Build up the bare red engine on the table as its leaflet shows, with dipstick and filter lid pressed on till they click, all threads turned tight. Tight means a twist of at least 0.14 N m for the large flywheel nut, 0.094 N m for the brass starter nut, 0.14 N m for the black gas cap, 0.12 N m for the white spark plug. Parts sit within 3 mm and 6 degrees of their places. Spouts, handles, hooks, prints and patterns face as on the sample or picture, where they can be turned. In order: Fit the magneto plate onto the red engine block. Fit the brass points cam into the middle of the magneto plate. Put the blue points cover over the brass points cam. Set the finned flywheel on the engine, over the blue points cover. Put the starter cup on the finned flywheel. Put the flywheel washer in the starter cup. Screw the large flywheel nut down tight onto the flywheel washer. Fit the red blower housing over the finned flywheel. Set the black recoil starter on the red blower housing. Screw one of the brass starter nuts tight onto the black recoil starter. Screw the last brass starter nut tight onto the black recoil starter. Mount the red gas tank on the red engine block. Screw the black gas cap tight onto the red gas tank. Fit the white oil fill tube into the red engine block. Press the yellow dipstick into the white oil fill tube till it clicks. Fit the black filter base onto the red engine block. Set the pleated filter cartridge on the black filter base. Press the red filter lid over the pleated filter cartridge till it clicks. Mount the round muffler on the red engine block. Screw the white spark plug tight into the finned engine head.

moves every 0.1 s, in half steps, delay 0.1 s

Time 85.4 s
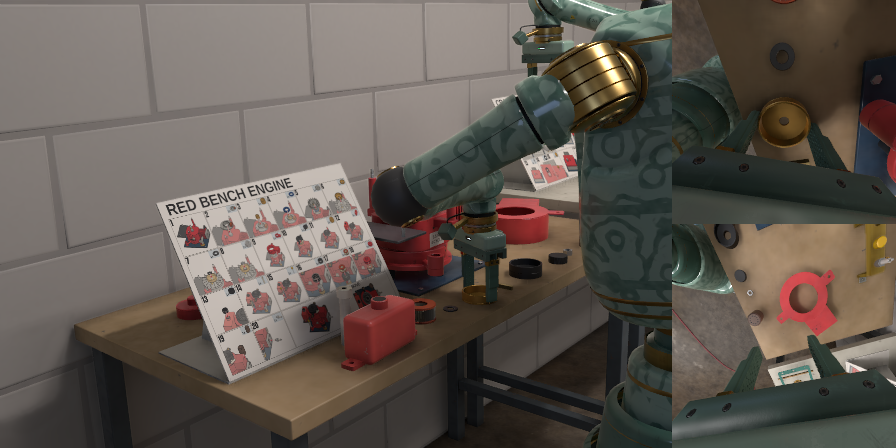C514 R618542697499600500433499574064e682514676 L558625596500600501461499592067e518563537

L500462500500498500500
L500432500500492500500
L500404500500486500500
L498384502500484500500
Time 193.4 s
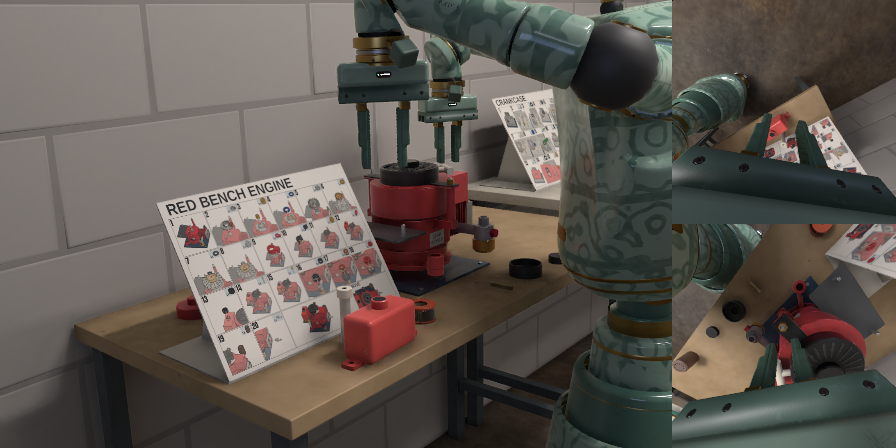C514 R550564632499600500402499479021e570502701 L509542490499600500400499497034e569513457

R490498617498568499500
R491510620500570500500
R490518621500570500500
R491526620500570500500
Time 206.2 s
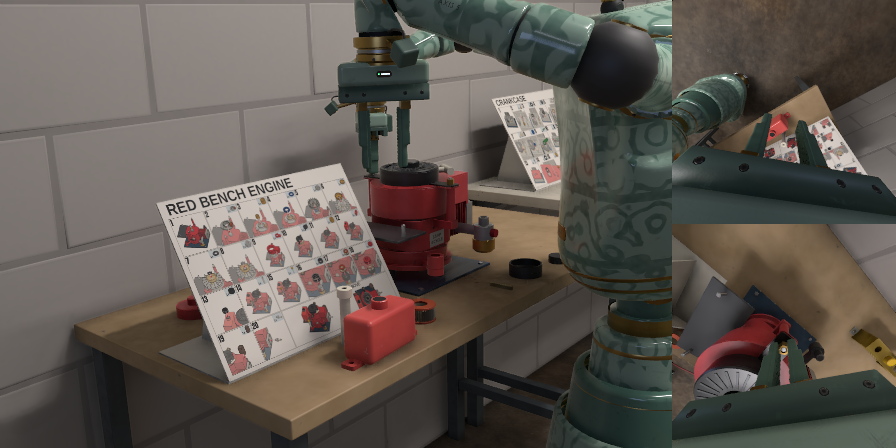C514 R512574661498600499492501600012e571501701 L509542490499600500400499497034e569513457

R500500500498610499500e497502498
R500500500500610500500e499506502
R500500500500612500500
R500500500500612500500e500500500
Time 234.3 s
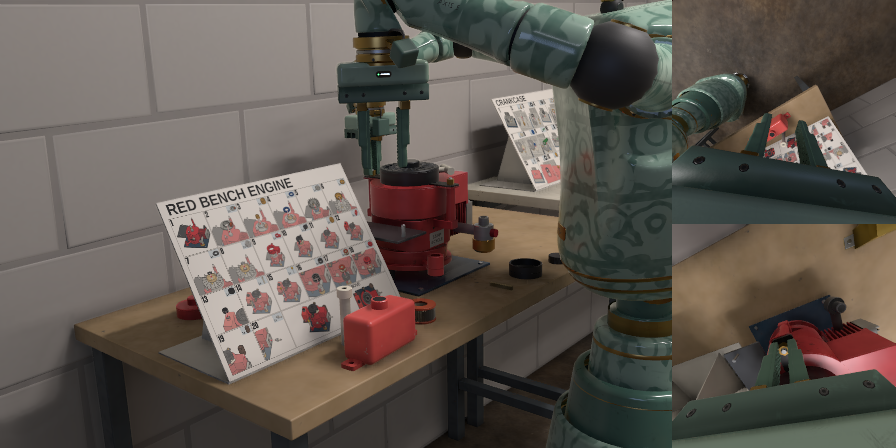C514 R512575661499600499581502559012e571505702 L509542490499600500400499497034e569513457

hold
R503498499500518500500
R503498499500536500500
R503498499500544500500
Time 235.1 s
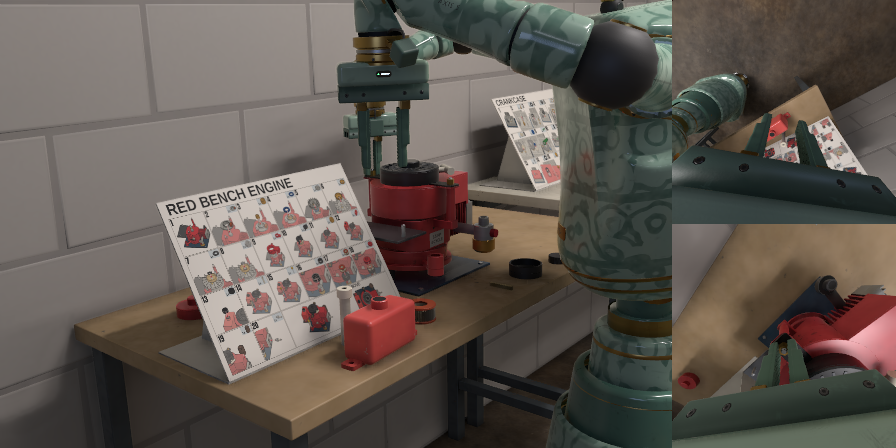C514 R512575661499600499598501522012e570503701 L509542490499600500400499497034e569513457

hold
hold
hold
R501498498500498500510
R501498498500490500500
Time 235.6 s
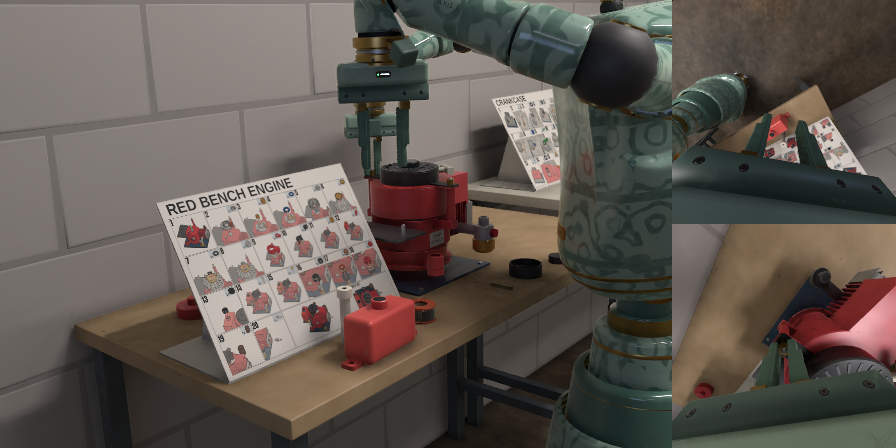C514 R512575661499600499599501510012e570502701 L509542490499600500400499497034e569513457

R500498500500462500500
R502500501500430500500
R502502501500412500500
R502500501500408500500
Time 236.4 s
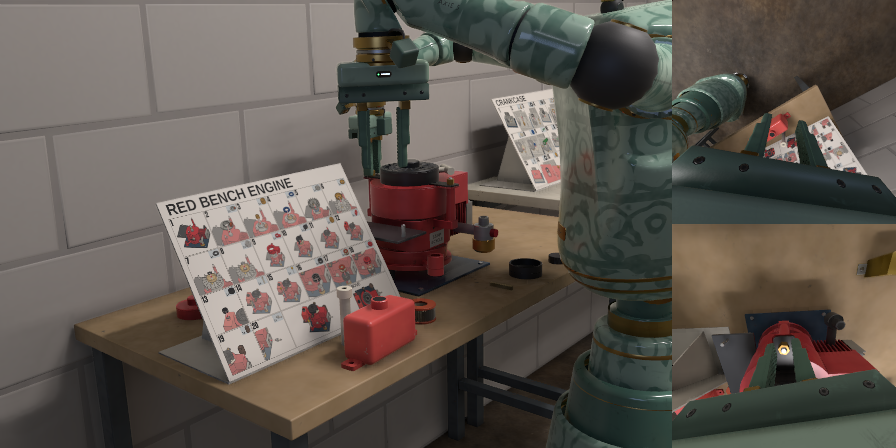C514 R512575661499600499549501587022e571508703 L509542490499600500400499497034e569513457

hold
hold
hold
R502500501500500500478
hold
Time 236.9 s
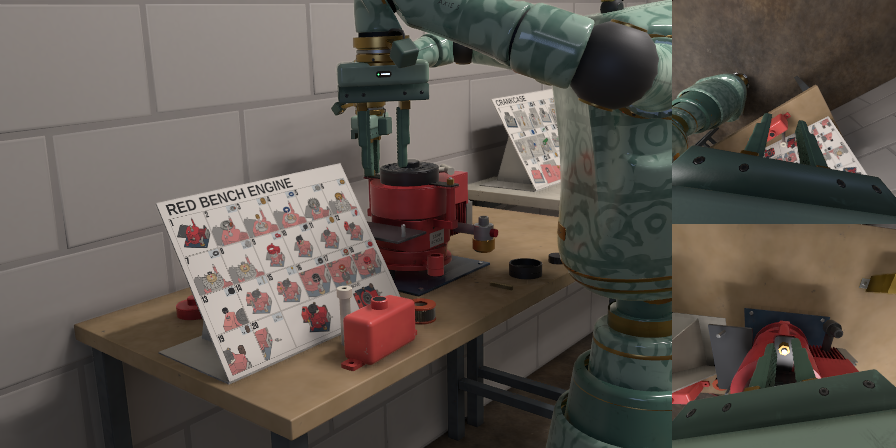C514 R512575661499600499541501591022e571509703 L509542490499600500400499497034e569513457

hold
hold
R500498500500502500500
R500498500500516500500
R500498500499532502500e501486498
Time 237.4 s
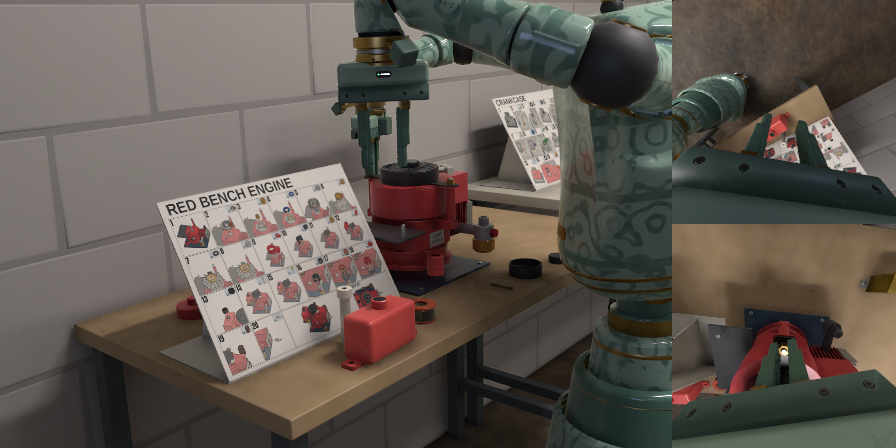C514 R512575661499600499541501591012e571509703 L509542490499600500400499497034e569513457

R500498500499540502500
R502498501500540500500
R503498499500540500500
R501498498500538500500
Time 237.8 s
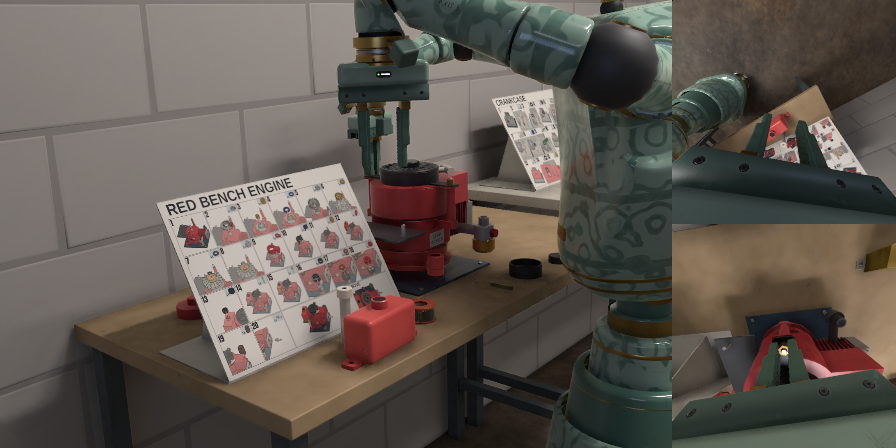C514 R512575661499600499563502578012e571506703 L509542490499600500400499497034e569513457

R500498500500526500500
hold
hold
hold
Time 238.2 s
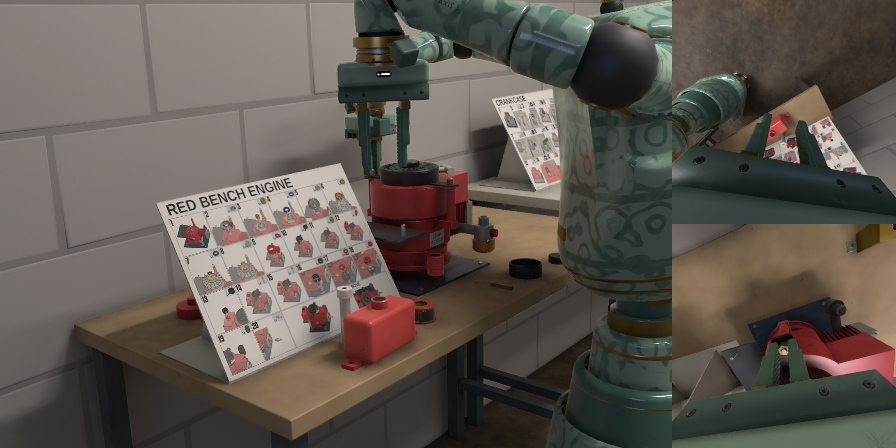C514 R512575661499600499575501566013e571505702 L509542490499600500400499497034e569513457

R500498500500502500510
R500498500500502500508
hold
hold
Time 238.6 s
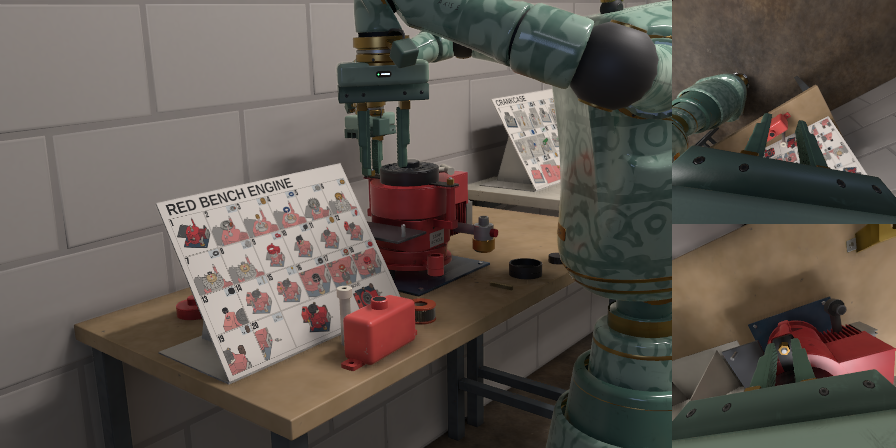C514 R512575661499600499576501565021e570505702 L509542490499600500400499497034e569513457

R502486501500498500500
R502464501500492500500
R507442511500478500500
R513428530500460500500
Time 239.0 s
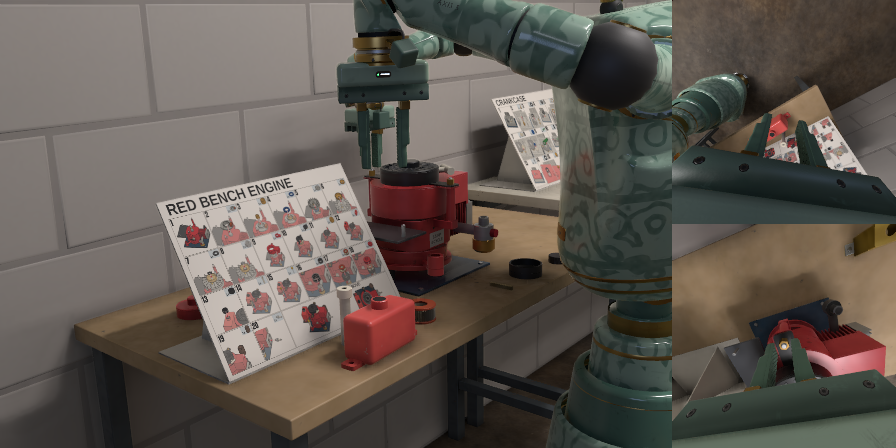C514 R512570661499600499573501569021e571504702 L509542490499600500400499497034e569513457

R521422556500446500500
R527424578500436500500
R532428588501432498500
R532430588501434498500
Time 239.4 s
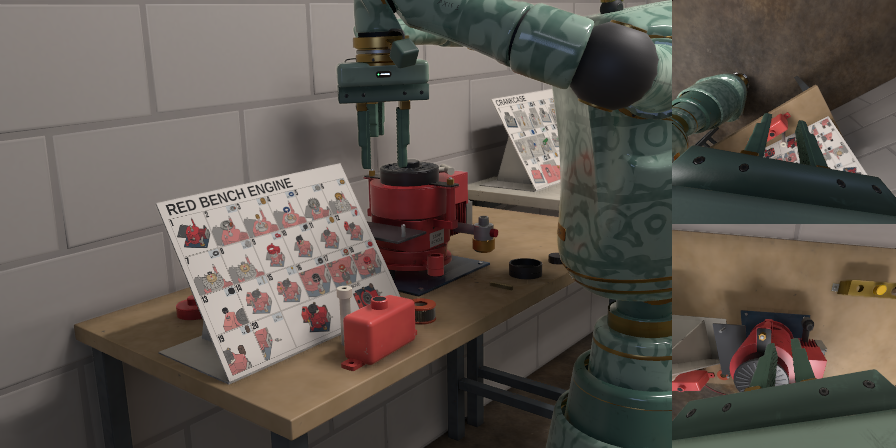C514 R517553674498600499538502592021e580502708 L509542490499600500400499497034e569513457

R528440576501442498500
R522458554503458499500
R512476532503476499500
R504490514501490498500
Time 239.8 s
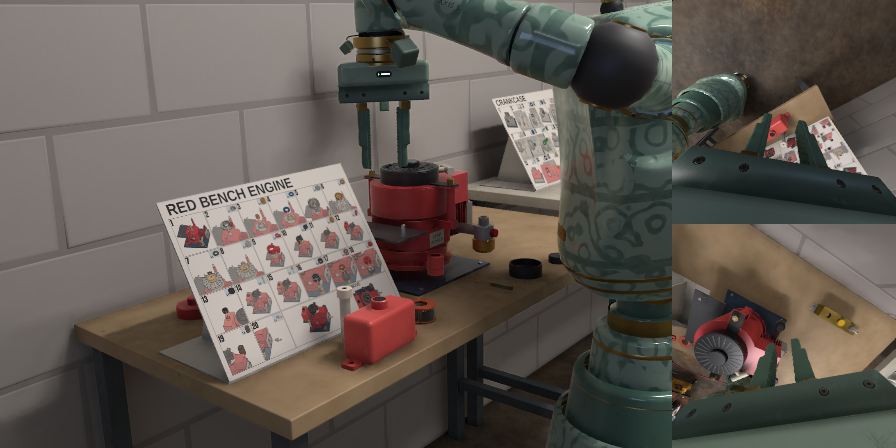C514 R522542689498600499502501600021e589502713 L509542490499600500400499497034e569513457

hold
hold
hold
B498499496
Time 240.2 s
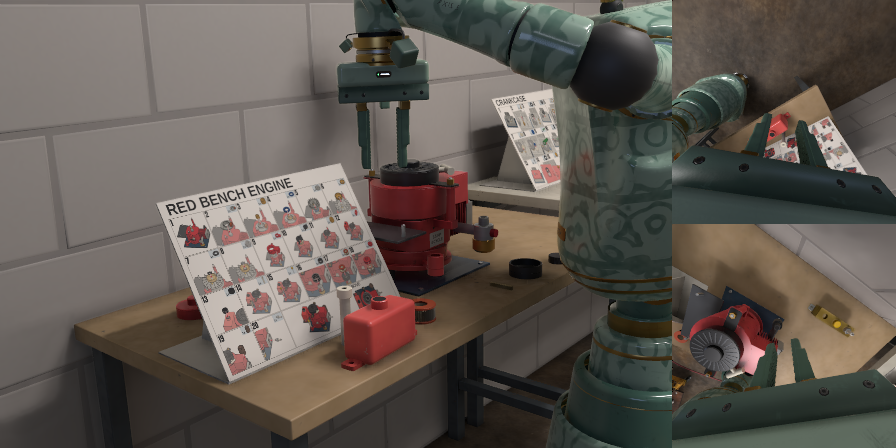C514 R522542689499600499499501600021e590502713 L509542490499600500400499497034e569513457

B491495483
B483489466
R509498505 B475485451
B469482441
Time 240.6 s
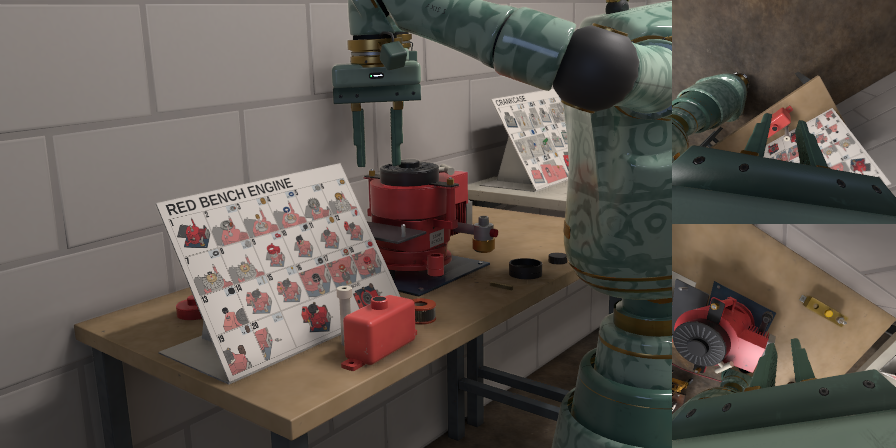C514 R535541699500600500506500600021e600502717 L508543501499600501400499504034e566513462

B465481436
B466481436
B470483442
B476486453
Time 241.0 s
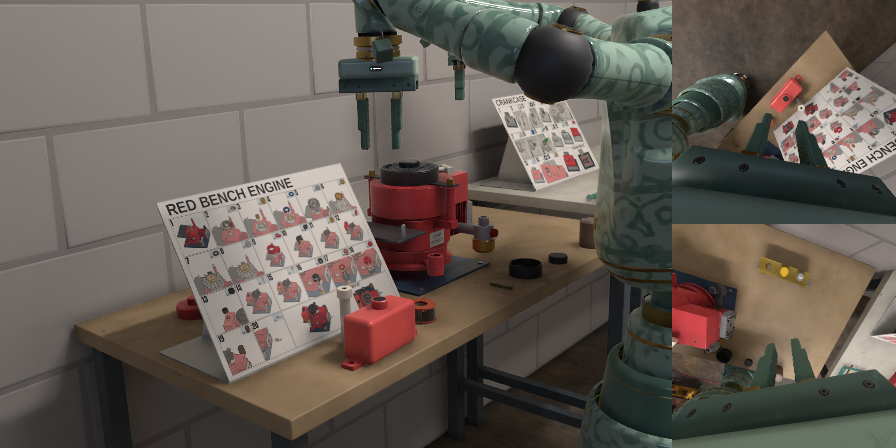C514 R576541722499600499525501597021e641502727 L511542533499600501403499523034e560513483

B484490469
B493495486
hold
hold
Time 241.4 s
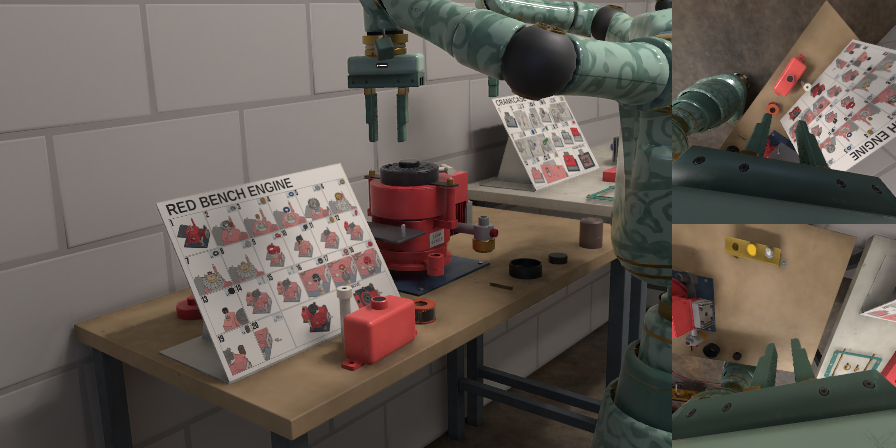C514 R593541730499600499533501595021e664502729 L514542546499600500405499531034e558513495

hold
hold
L500520498500504500500
L495548495500508500505
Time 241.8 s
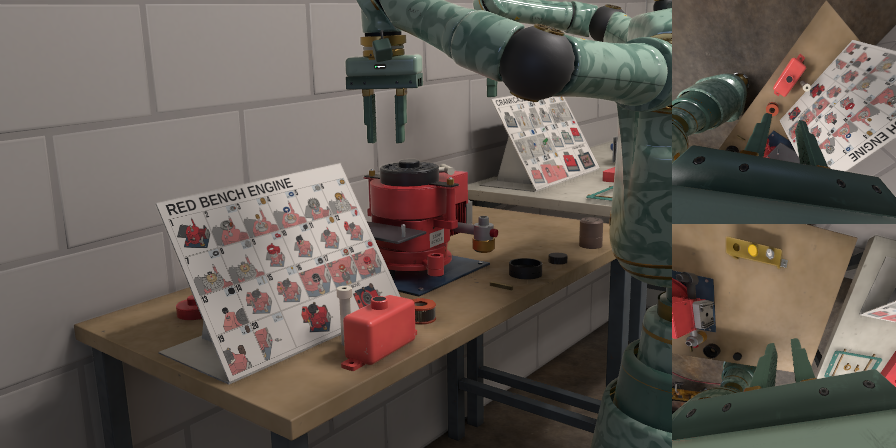C514 R592541730499600500532501595021e663502729 L513543546499600501405499531034e558513495

L492576490500512500500
L492594488500516500503
L494606489500520502500
L492610488500520502500
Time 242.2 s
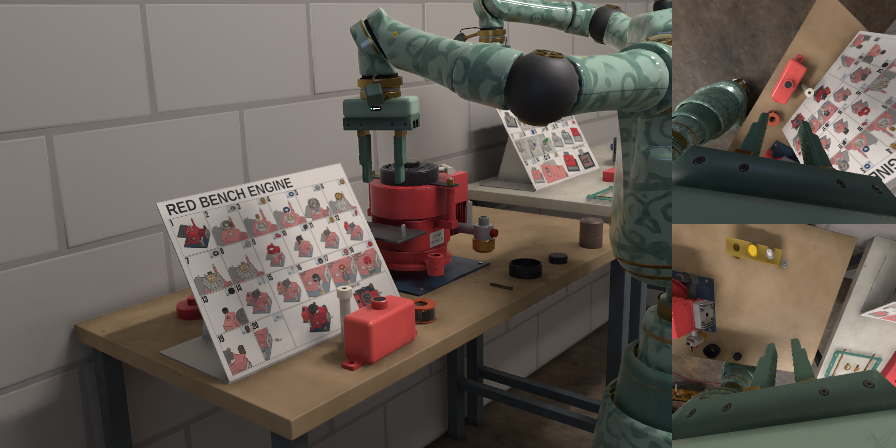C514 R592541729499600500532501595021e663502729 L511561544500600500409499541042e559520493

L490610488500520500500
L490610488500518500500
L492604490500518502500
L494594491500516502500
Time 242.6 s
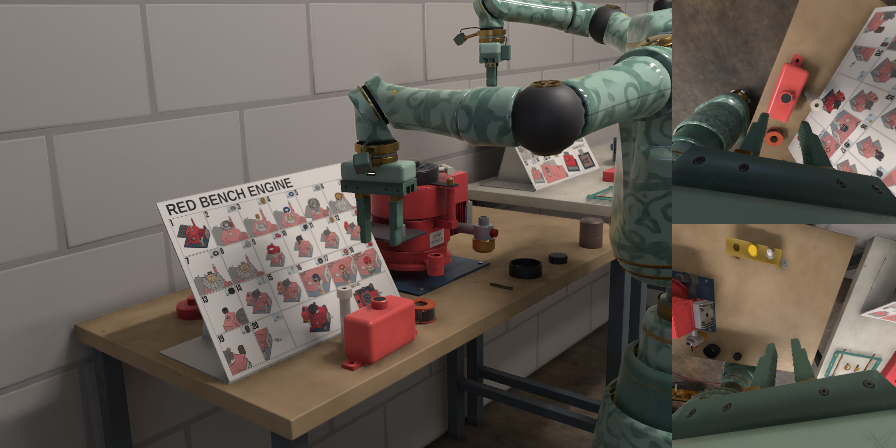C514 R592541729499600500532501595021e663502729 L509585542500600500416500553042e561530491

L495572493500512502500
L496546497500508500500
L498522500500504500500
L502506500
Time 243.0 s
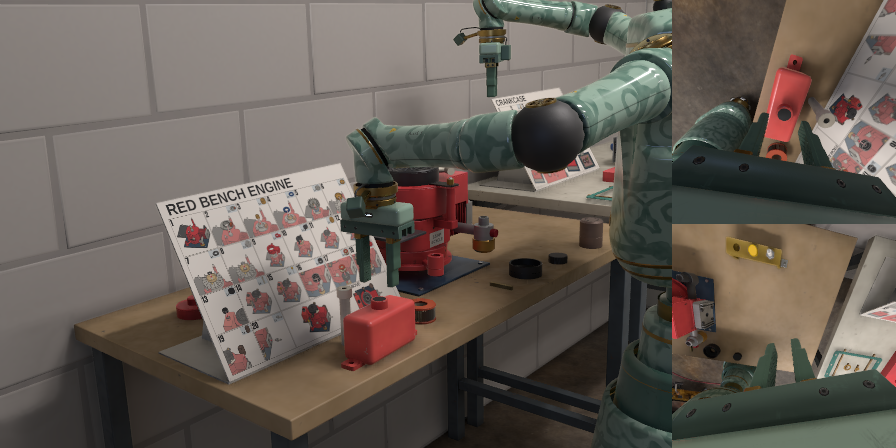C514 R592541729499600500532501595021e663502729 L508599540500600500420500561042e561536492

hold
hold
L500522500
L498542500502500500500
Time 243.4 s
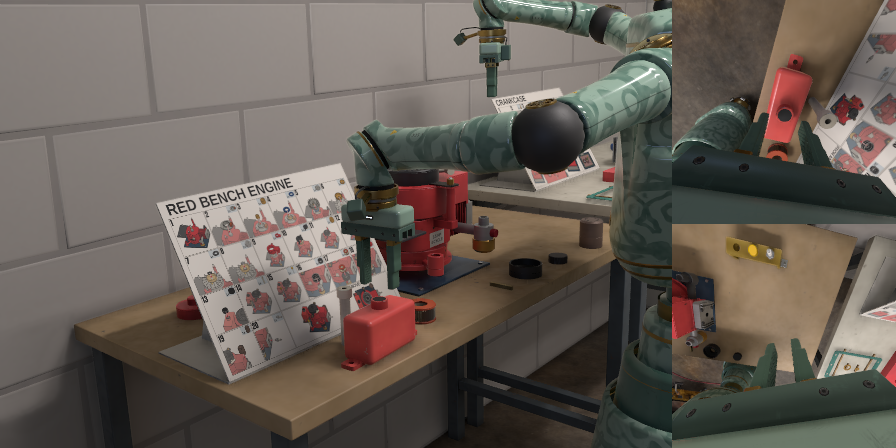C514 R592541729499600500532501595021e663502729 L508599540499600500420500561042e561536492

L498542500
L500528498
L502514498
L502504500500500502460
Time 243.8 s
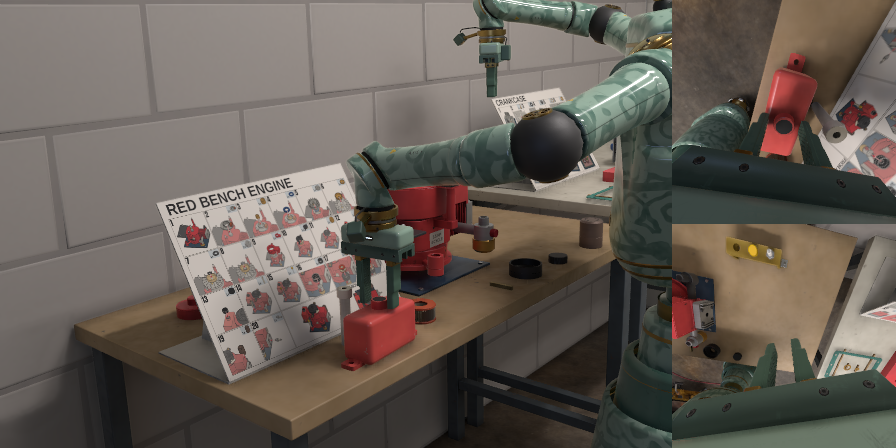C514 R592541729499600500532501595021e663502729 L508608540500600500420499561042e561539493

L500500500500500502460
L500498500500500500469
hold
L500496500
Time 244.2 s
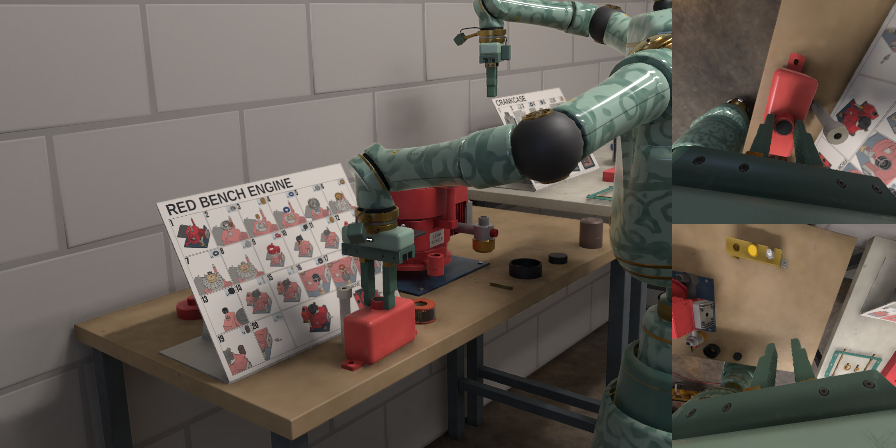C514 R592541729499600500532501595021e663502729 L508608540499600500421499561027e561539493

L502482500
L502460500
L500430500
L500402500
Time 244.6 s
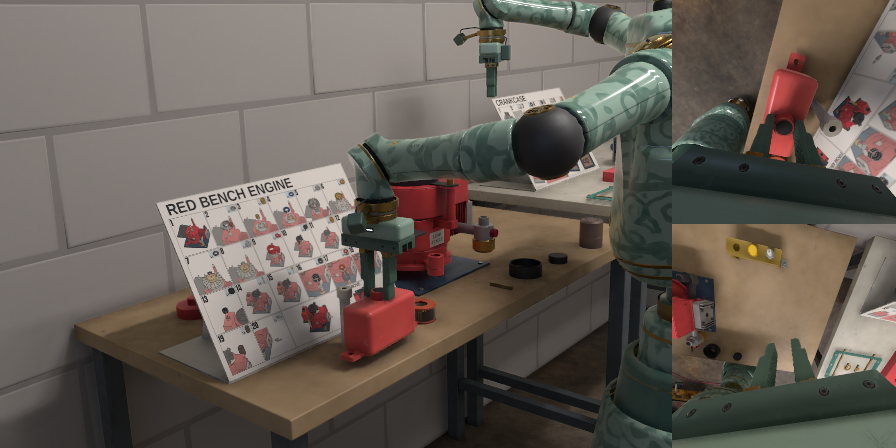C514 R592541729499600500532501595021e663502729 L508602540499600500421499561027e562538492

L500382500500506500500
L501376504500514500500
L502378523500528500500
L502384543500542500500e470460531
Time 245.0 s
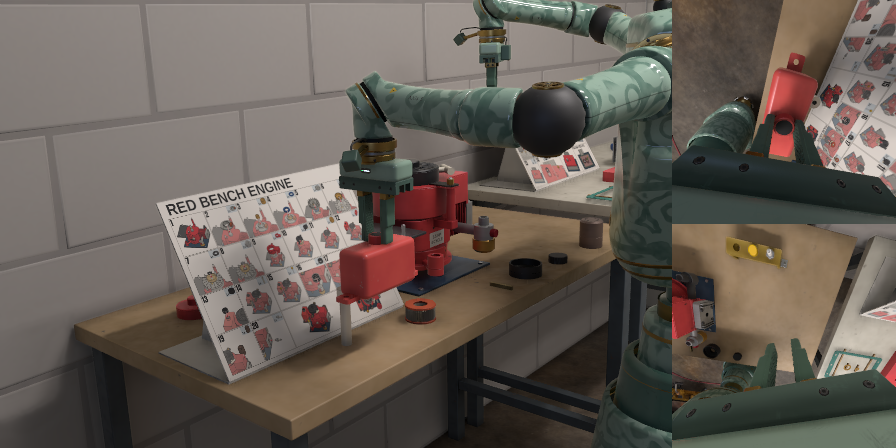C514 R592541729499600500532501595021e663502729 L508578541499600500425499566027e561530491

L502392564500550500500
L502400578500550500500
L503404584500550500500
L502406586500550500500
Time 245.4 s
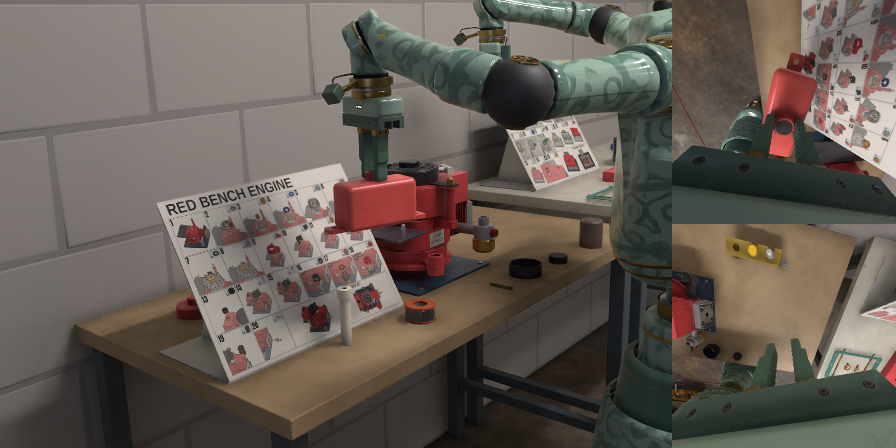C514 R592541729499600500532501595021e663502729 L508555556499600500454499589027e554522500

L502406586500550500500e470432574
L503410590500550500500e477422579
L504426598500548502500e482428584
L504448609502548502500e484450595
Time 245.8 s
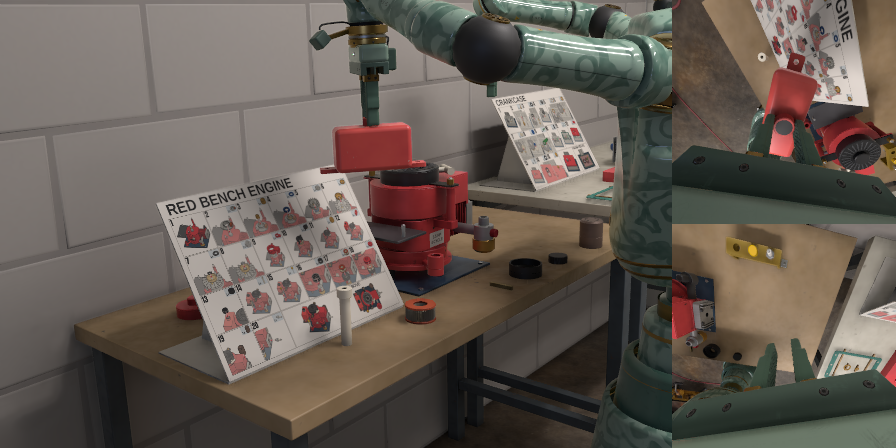C514 R592541729499600500532501595021e663502729 L509536575500600500490500600027e547508516

L503464616502550500500
L503474623502550500500
L504482621500548502500e498490620
L505484615502546502500e509488618
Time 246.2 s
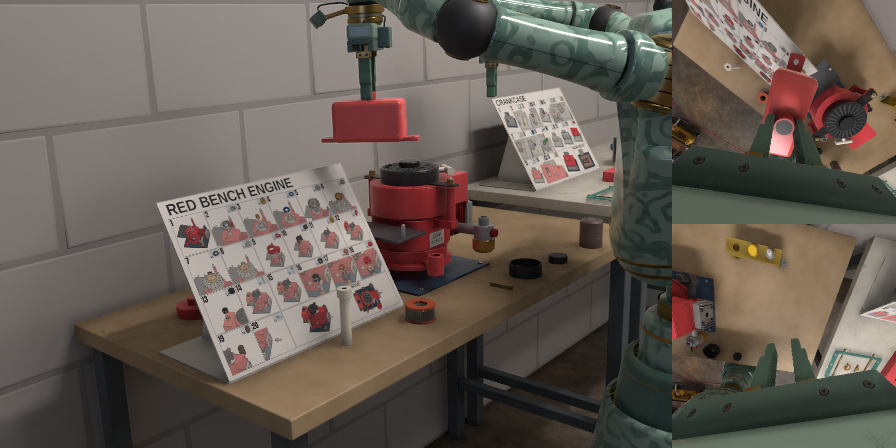C514 R592541729499600500532501595021e663502729 L509528601500600500527500596027e544500540

L503496594502538500500e514498600
L503516570502530500500
L501550539502530500500
L499580516500532500500
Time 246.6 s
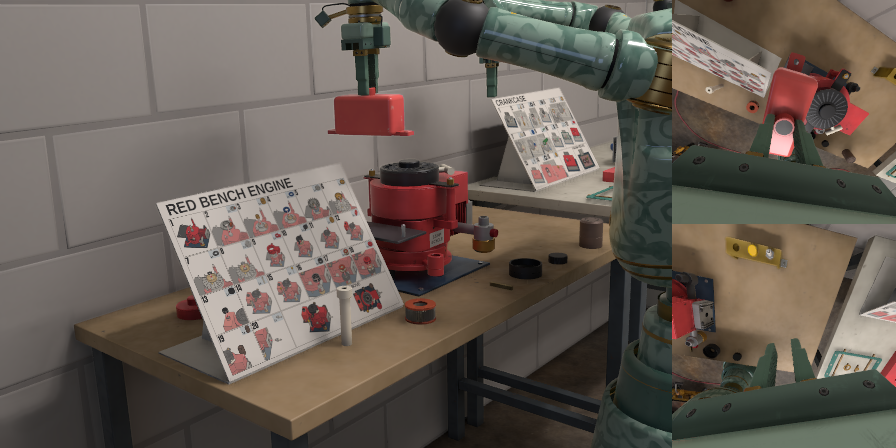C514 R592542730499600500532501595021e663502729 L510529619499600500553500585027e547500561

L497606504500524500500
L500618500502514500500
L502618498
L503608496
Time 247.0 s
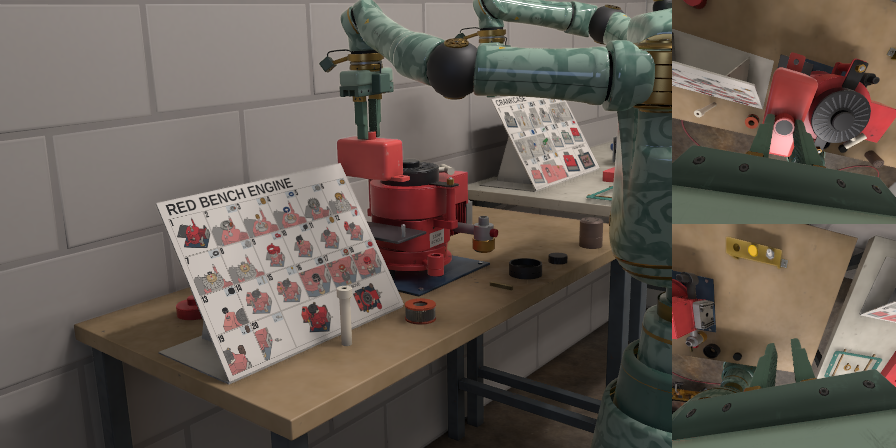C514 R592542730499600500532501595021e663502729 L509553621499600500566500575027e543516560

L502584498500500500500
L500556498
L500526500
hold
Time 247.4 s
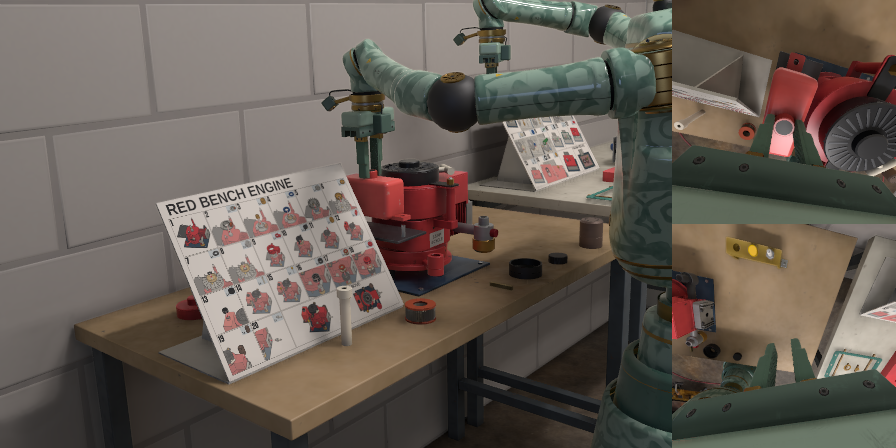C514 R592541730499600500532501595021e663502729 L509570620499600500566500575027e543530558

hold
L502496498
hold
L502500498498500500500
L502502498
L500504498
